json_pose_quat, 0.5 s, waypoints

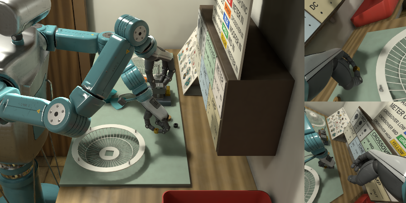R 601 -212 1137, 0 0 -100, 79 62 0, 24, tips 15 28 124, 24 66 125, 6 66 126. L 603 -96 855, 0 0 -100, -89 45 0, 6, tips 18 -32 106, 18 -60 108, 6 -45 63. Base. Camera 573 -1144 1671, 1 84 -54, 100 -1 1
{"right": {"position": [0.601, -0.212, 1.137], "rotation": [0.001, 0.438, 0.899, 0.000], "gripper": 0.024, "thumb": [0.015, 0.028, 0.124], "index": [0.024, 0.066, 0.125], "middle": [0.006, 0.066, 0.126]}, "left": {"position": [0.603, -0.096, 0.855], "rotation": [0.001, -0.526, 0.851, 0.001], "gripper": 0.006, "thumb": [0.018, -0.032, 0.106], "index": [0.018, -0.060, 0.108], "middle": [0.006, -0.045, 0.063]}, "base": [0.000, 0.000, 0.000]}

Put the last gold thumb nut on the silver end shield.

{"right": {"rotation": [0.001, 0.439, 0.898, -0.001], "thumb": [0.015, 0.027, 0.124], "index": [0.024, 0.067, 0.125]}, "left": {"position": [0.611, 0.083, 0.909], "rotation": [0.002, -0.655, 0.756, 0.004], "gripper": 0.000, "thumb": [0.018, -0.034, 0.105], "index": [0.019, -0.055, 0.106]}}
